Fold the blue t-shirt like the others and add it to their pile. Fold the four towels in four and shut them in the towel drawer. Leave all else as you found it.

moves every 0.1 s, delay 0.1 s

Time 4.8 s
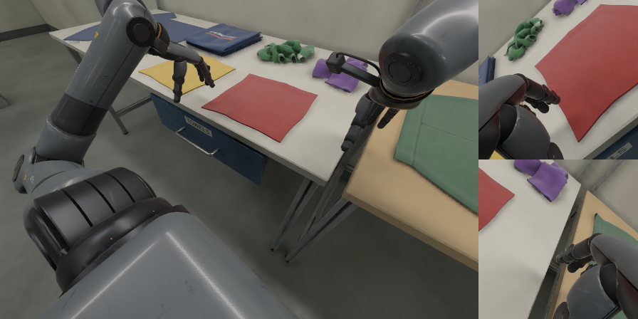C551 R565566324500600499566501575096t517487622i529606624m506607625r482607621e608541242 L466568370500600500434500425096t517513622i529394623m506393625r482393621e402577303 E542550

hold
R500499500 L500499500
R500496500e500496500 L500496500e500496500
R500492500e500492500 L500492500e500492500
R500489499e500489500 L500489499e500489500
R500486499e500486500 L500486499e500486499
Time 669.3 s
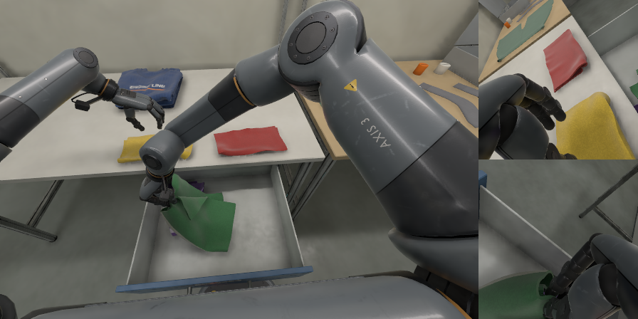C553 R448627309526597503404526492001t517532623i524550625m506551626r487547621e530523310 L424605368504600501403504474042t517482624i526424625m506424625r485424621e386558277 E495552

R523475501499500503500
R524476501499499503500
R525477502499499503500
R525477502500500503500
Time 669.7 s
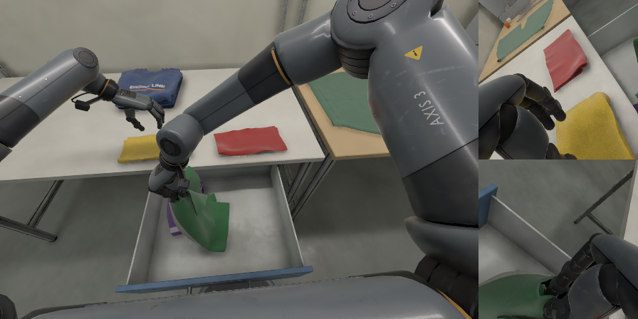C553 R459616310520598502403521491001t517532623i524550625m506551626r487547621e544515311 L424605368504600501403504474042t517482624i526424625m506424625r485424621e386558277 E495552

R525478501500500503500
R525477501499500503500
R525476501499500502500
R525476502499500502500
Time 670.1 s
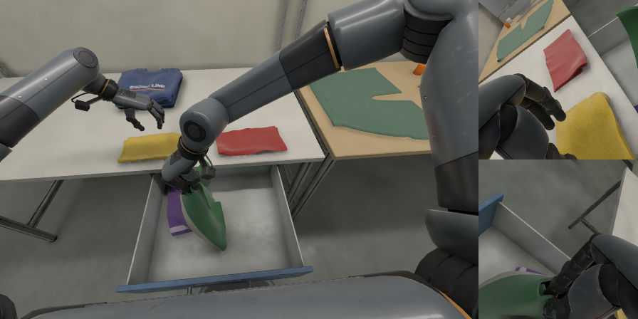C553 R469606310516599502402516491001t517533623i524550625m506551627r487547621e560510308 L424605368504600501403504474042t517482624i526424625m506424625r485424621e386558277 E495552

R524477501499500503500
R524477501
R524477501500500502500
R524477501500500503500
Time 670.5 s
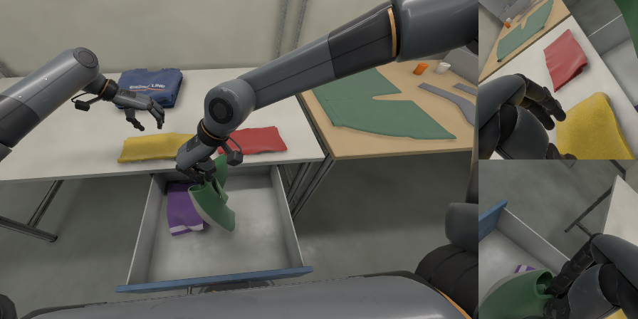C553 R480596310511599502401511491001t517533623i524550625m506551627r487547621e576508303 L424605368504600501403504474042t517482624i526424625m506424625r485424621e386558276 E495552

R525478501499500503500
R527479501499500502500
R527479502500500502500
R527478502
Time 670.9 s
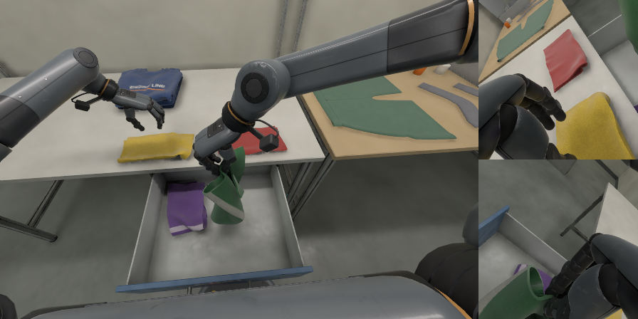C553 R491586311506600501401506491001t517533623i524550625m506551627r487547621e591509295 L423605368504600501403504474042t517482624i526424625m506424625r485424621e386558276 E495552

R527478501499500501500
R528478501499500502500
R528480501499500502500
R529482501499500502500
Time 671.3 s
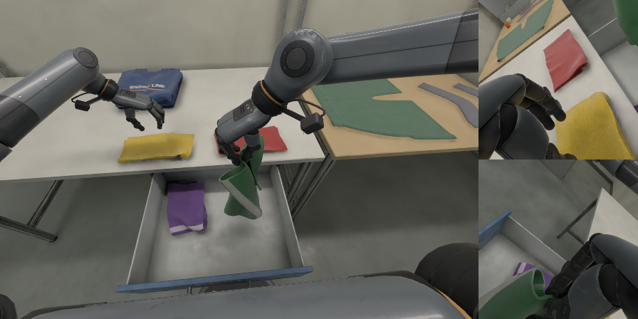C553 R503577311503600501400503491001t517533623i524550625m506551627r487547621e604511284 L424605368504600501403504474042t517482624i526424625m506424625r485424621e386558277 E495552

R530484502
R530488502500500501500
R530492502499500502500
R531495502
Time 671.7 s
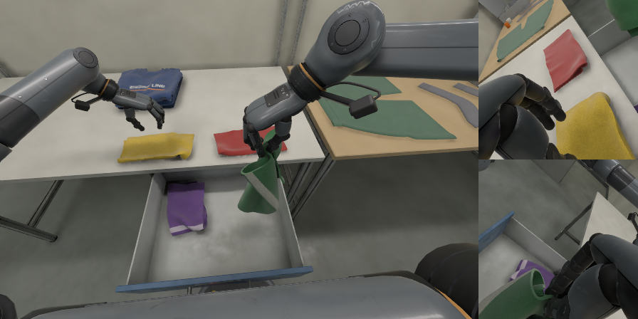C553 R516572312500600500400500491001t517533623i524550625m506552627r487547621e614516273 L424605368504600501403504474042t517482624i526424625m506424625r485424621e386558277 E495552

R533496502
R534497502500500499500
R534497502
R534498502
